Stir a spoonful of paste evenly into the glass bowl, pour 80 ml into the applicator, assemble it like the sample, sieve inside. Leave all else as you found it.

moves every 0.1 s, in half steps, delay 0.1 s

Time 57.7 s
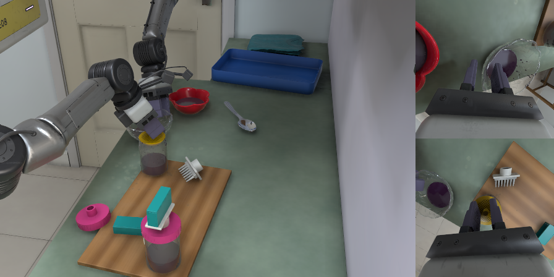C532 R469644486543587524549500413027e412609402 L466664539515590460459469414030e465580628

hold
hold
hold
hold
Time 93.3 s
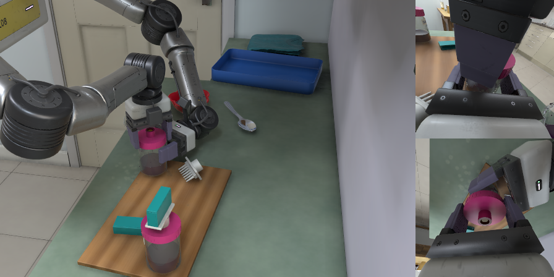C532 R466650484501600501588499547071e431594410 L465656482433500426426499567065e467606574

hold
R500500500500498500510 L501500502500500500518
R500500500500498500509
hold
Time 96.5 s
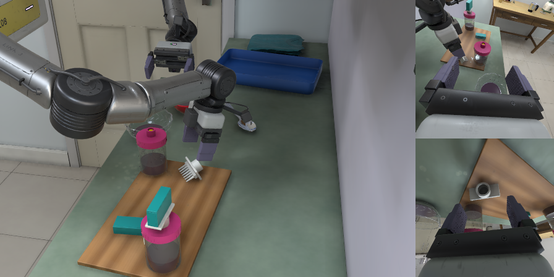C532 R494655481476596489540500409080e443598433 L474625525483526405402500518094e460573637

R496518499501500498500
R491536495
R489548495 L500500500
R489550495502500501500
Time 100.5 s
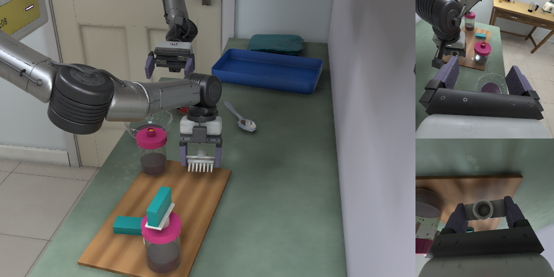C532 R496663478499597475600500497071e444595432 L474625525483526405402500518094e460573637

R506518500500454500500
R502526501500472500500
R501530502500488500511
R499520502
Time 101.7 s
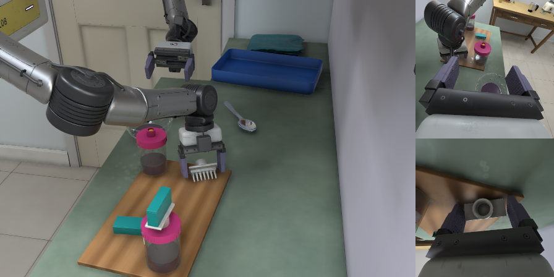C532 R497669478506597476597500524082e444596432 L474625525483526405402500518094e460573637

R497450511500508500500
R497448511502518501506
R498454508504548499500
R494464505506578500500
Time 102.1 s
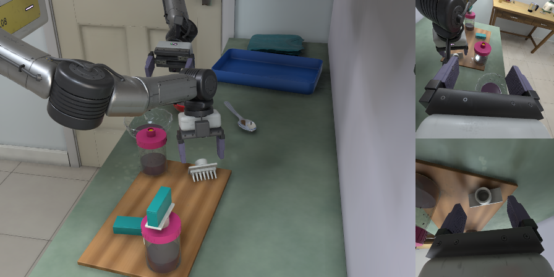C532 R497659480504597476599499515082e445592431 L474625525483526405402500518094e460573637

R496470501508596500500
R498474501509598498500
R499478498507600496500
R499480498506600495500
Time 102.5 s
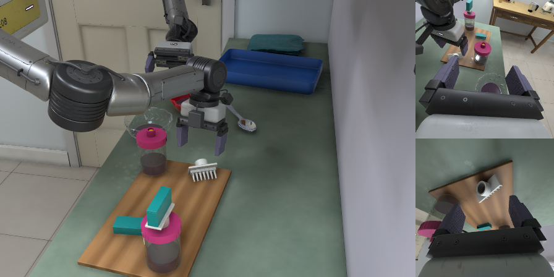C532 R496653481491598484587500451088e444593431 L474625525483526405402500518094e460573637

R499482498506600495500
R501486498506600493500
R501490496504600493500
R503492497502600492500
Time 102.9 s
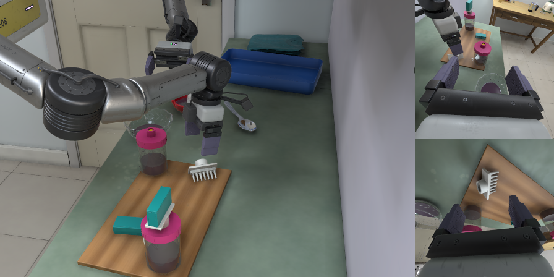C532 R496650480488599496533500406088e442596428 L474625525483526405402500518094e460573637

R503498497500600492500
R503502497498602491500
R503508497498602493500
R503510497496602493500e482530497
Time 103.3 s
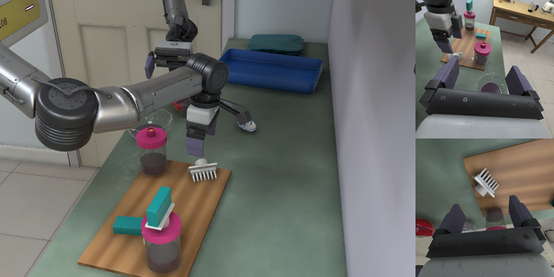C532 R497649479493600503463500407088e438599425 L474625525483526405402500518094e460573637

R504518495495602494500
R501522496493598494500
R501522498495584496500
R501518498496566499500
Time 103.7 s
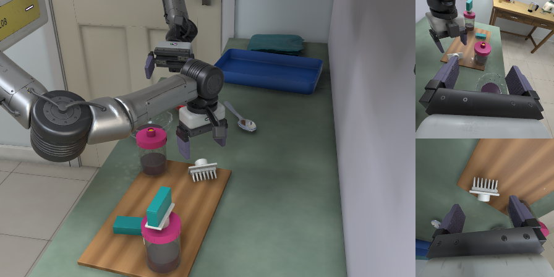C532 R497653479500600502412501453088e435605425 L474625525483526405402500518094e460573637

R502512499498538499500
R502504501498514499500
hold
hold
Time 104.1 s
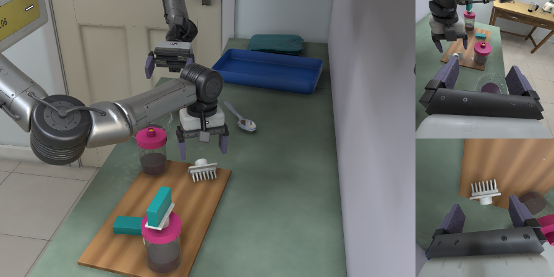C532 R497655478500600500403500475088e434608426 L474625525483526405402500518094e460573637

R502498488516500503500
R504498478531500507500
R506498466543502511500
R507496469547502512500
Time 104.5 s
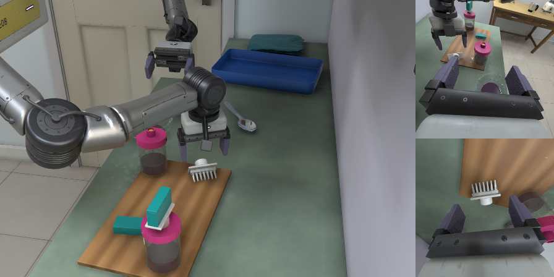C532 R498655476497599514403501475088e432608424 L474625525483526405402500518094e460573637

R506500481543500511500
R502506494533500508500
R499506502518500503500
R500502500506500502500
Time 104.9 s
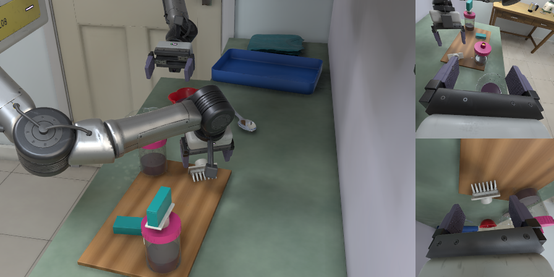C532 R499655472491591540403501476088e429611421 L474625525483526405402500518094e460573637

R500500500
hold
hold
hold
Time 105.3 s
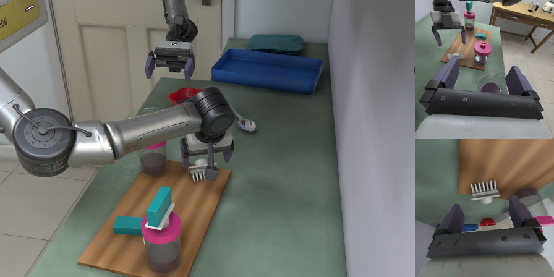C532 R499655472490591541403501476088e428611421 L474625525483526405402500518094e460573637

R498518508
R495534515
R494546521
R494544519
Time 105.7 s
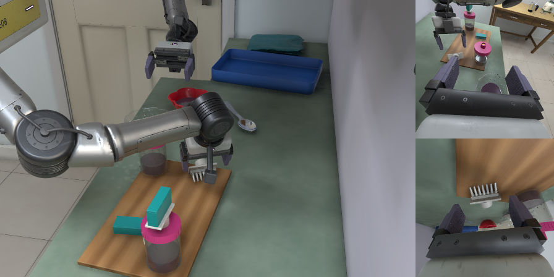C532 R498660474490591541403500476088e428613422 L474625525483526405402500518094e460573637

R497540516
R496532513499500502494
R497524511
R498516508500500500500
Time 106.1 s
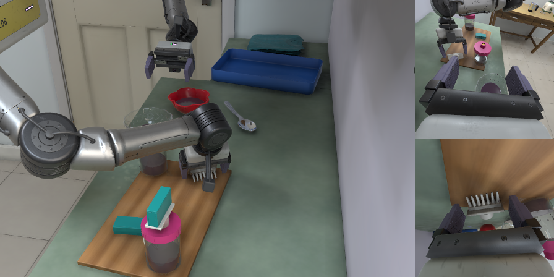C532 R497667478490591541403500476086e428616425 L474625525483526405402500518094e460573637

hold
R500502500
R502500501500500500460
R502500501500500500460
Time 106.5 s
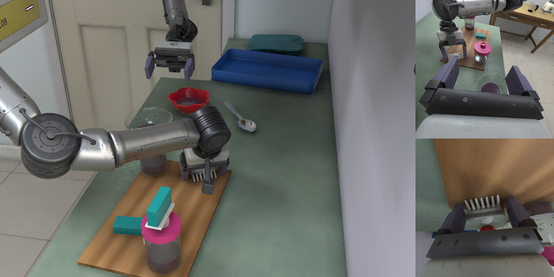C532 R497669478490591541403500476077e428617426 L474625525483526405402500518094e460573637

R500500500500500500460
R498500499500500500490
R500500500500500500490
R500500500500500500490
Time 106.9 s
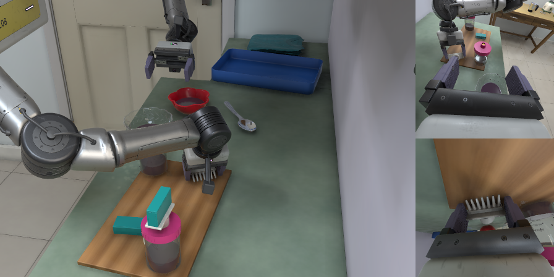C532 R497669478490591541403500476071e428617426 L474625525483526405402500518094e460573637

hold
hold
hold
hold
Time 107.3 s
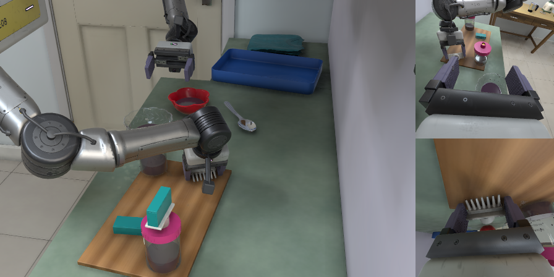C532 R497669478490591541403500476071e428617426 L474625525483526405402500518094e460573637

R500480500
R502460501501498496500
R508440502505484476500
R511432503509466457500
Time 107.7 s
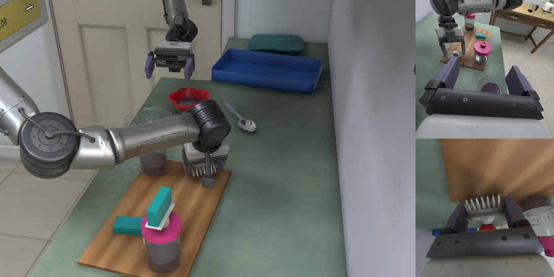C532 R497664479491591541403502475071e428616425 L474625525483526405402500518094e460573637

R511430505510452440500
R510430509510446430500
R505434512508444425500
R498438514506446425500
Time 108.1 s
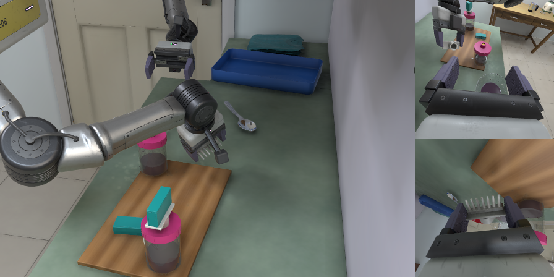C532 R500649480516586549428544446071e423614417 L474625525483526405402500518094e460573637

R489444516504446424500
R480448517502448423500
R472456517499450420500
R466462517497454420500
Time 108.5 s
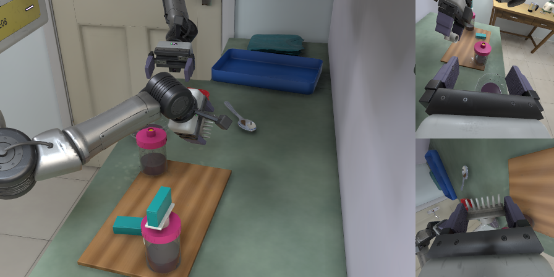C532 R497638483539570560484569430071e415614408 L474625525483526405402500518094e460573637

R456470516497458418500
R448476514496462417500
R440486511494468415500
R435490508494474415500
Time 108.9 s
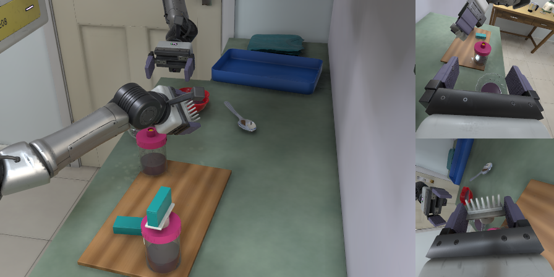C532 R488632486553544572544558431071e402617402 L474625525483526405402500518094e460573637

R439498503495484425500
R447504497497490439500
R452508498498494445500
R453512490495500446500e496448463
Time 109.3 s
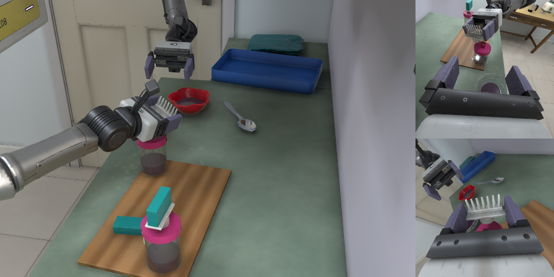C532 R475632487561517577573525437071e389617395 L474625525483526405402500518094e460573637

R452514488495502446500e486472477
R461512492497502461500e483492489
R479506500
R498500501501500496500
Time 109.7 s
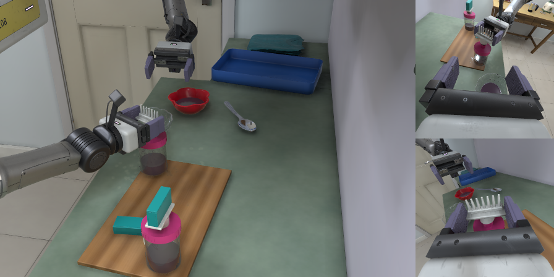C532 R467634485565500576576500435071e387610390 L474625525483526405402500518094e460573637

hold
hold
R501500498505500497500
R499502498511500493500
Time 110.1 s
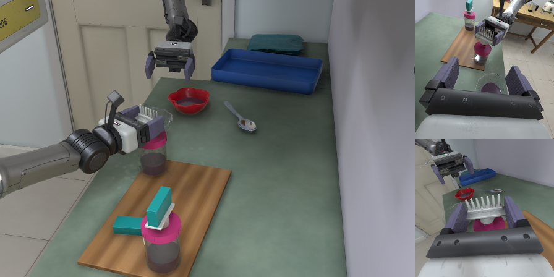C532 R467634485565499576576500435071e387610390 L474625525483526405402500518094e460573637

R499504498512500489500
R499506498511500491500
R498504499
R500506500
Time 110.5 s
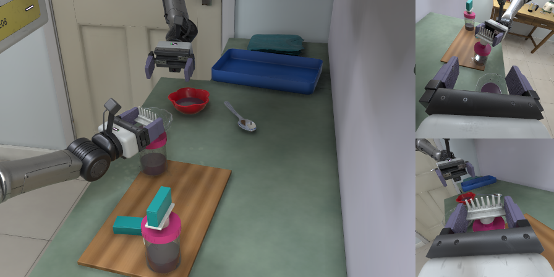C532 R466635484564489576576500435071e388610390 L474625525483526405402500518094e460573637

R503504503
R503506503497500503500
R503506503489500507500
R501506502486500512500
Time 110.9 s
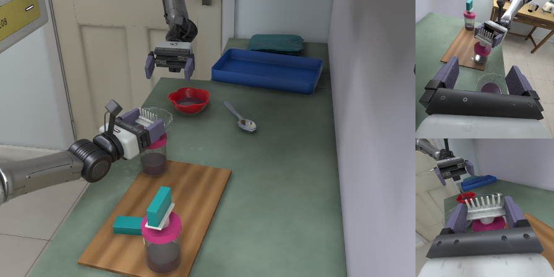C532 R467636485564491576576500435071e389611391 L474625525483526405402500518094e460573637

R500504500489500509500
hold
hold
R500502500
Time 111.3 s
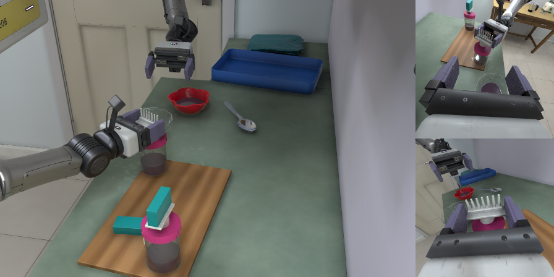C532 R467637485564499576576500435071e388610390 L474625525483526405402500518094e460573637

hold
R500508500498500501500
R500512500497500503500
R500518500
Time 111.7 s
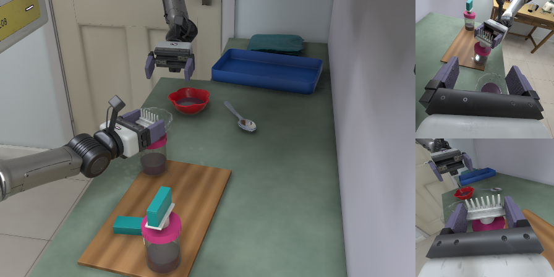C532 R467637485564499576576500436071e388610390 L474625525483526405402500518094e460573637

R500520500
R500520500
R500524500
hold
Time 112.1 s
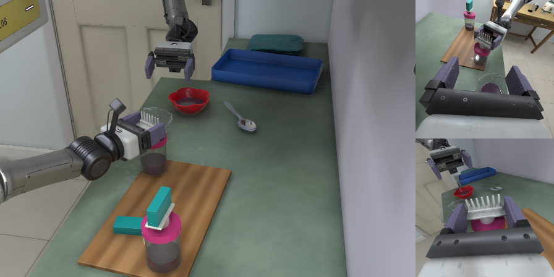C532 R467640485564499577577500436071e389611391 L474625525483526405402500518094e460573637

R500516500
hold
hold
R500508500
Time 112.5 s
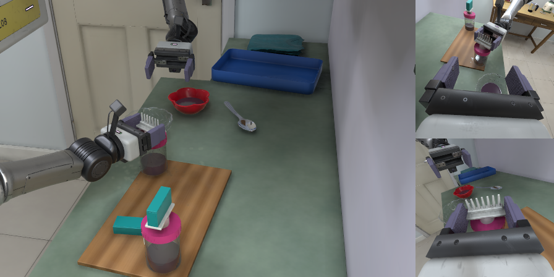C532 R467640485564499577577500436071e389611391 L474625525483526405402500518094e460573637

R500502500498502501517
R500500500
hold
hold
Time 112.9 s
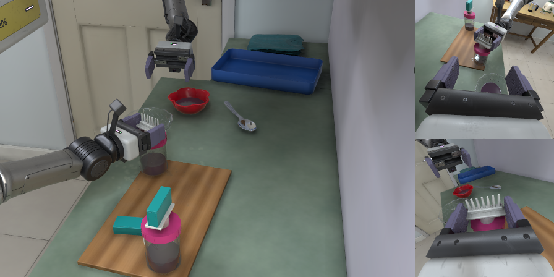C532 R467640485565500576576500435071e388612391 L474625525483526405402500518094e460573637

hold
hold
R499500498
R489500486
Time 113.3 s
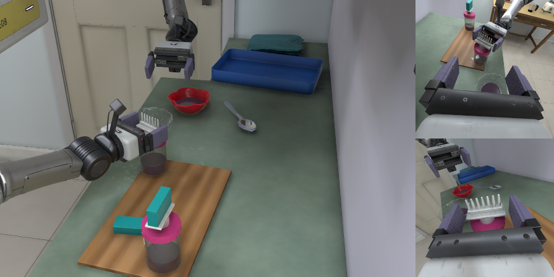C532 R467640485565500576576500435088e388612391 L474625525483526405402500518094e460573637

R477500472
R468500461
R466500459500500506500
R487500467505498531500
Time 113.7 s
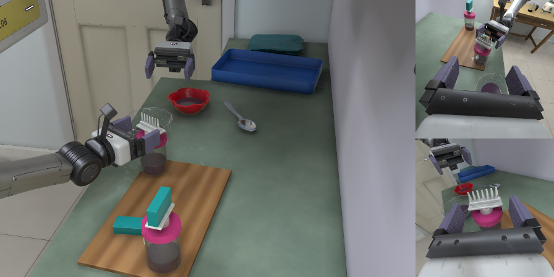C532 R462640479565501576576500435088e385608388 L474625525483526405402500518094e460573637

R509502476509500559500
R525502478510506578500
R523508478508510584500
R515510479505514573500
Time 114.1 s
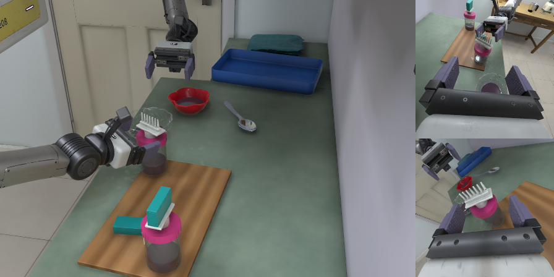C532 R464640474562524575567535434088e384599383 L474625525483526405402500518094e460573637

R509510478503516559500
R507514475503520553500
R510512467501526559500
R511516457500536569500
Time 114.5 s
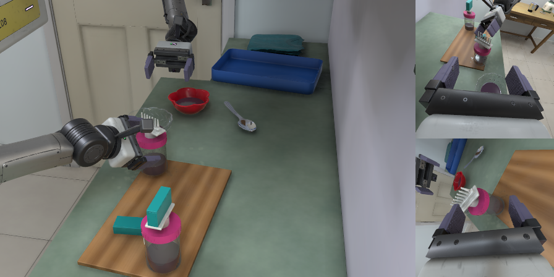C532 R466643469555547569537561430088e381602384 L474625525483526405402500518094e460573637

R507518450501544573500e513492500
R503522447499550573500e517488499
R500522444496554568500
R499522441493560565500
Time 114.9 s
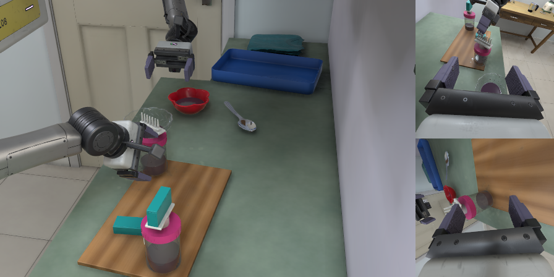C532 R467646459543573553480565427088e383601384 L474625525483526405402500518094e460573637

R493522439492564562500
R489522438489568557500
R488520436486570552500
R486520435483572549500
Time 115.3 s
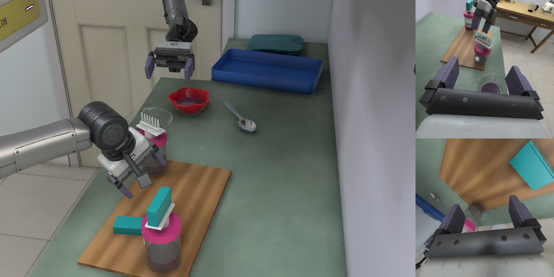C532 R466651446528591531426541446088e386600384 L474625525483526405402500518094e460573637

R483518437482574545500
R482518436480576540500e518496503
R481516444478568533500
R484512456480556525500
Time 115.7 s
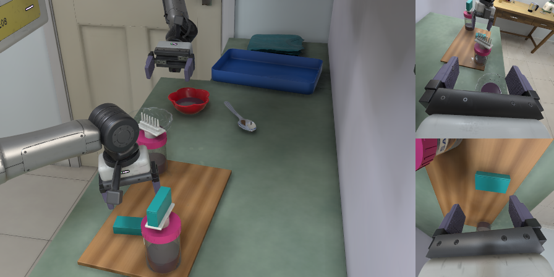C532 R462655433509599509401510490088e389600385 L474625525483526405402500518094e460573637

R489506474487534515500
hold
R499502498
R500502500500500500500
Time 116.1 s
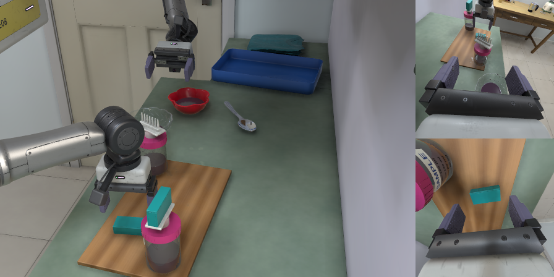C532 R460656428500600500401500510088e391600386 L474625525483526405402500518094e460573637

hold
R500516500
R498534499
R498548499
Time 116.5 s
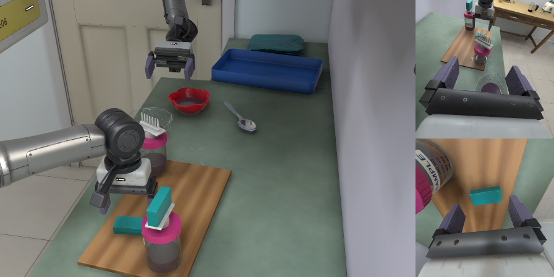C532 R460658428500600500401500511088e391600386 L474625525483526405402500518094e460573637

R498548499
R501544498
R500538500500502500494
R500528500
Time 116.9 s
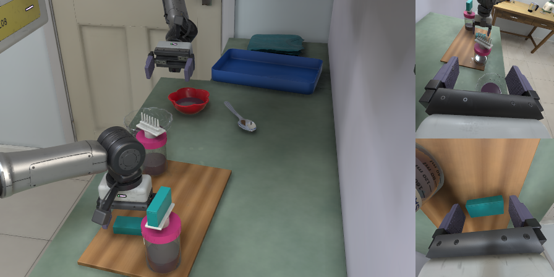C532 R460667428500600500401500511088e391604388 L474625525483526405402500518094e460573637

R500520500
R500510500
R500504500
hold
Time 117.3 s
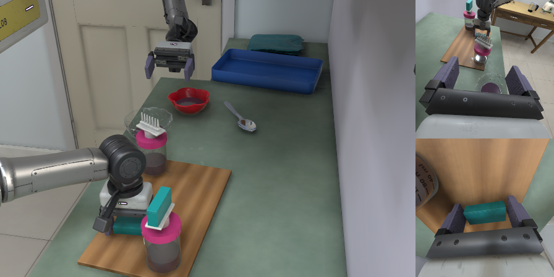C532 R460671428500600500401500511082e391606389 L474625525483526405402500518094e460573637

R500500500500500500460
R500500500500500500460
R500500500500500500460
R500500500500500500490
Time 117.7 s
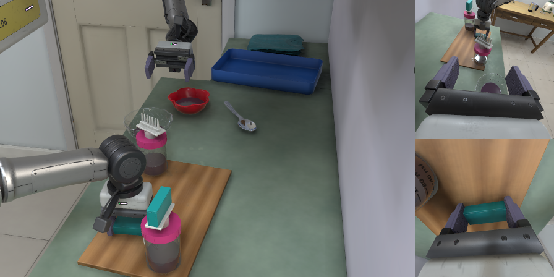C532 R460671428500600500401500511071e391606389 L474625525483526405402500518094e460573637

R500500500500500500490
R500500500500500500490
hold
hold
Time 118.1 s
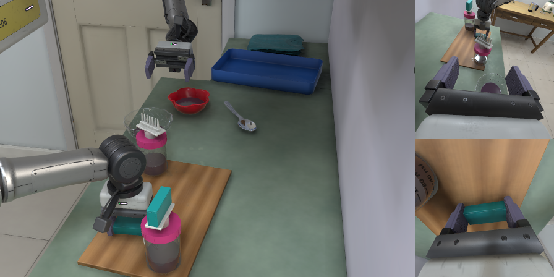C532 R460671428500600500401500511071e391606389 L474625525483526405402500518094e460573637

hold
hold
R500482500
R501462502501496498500
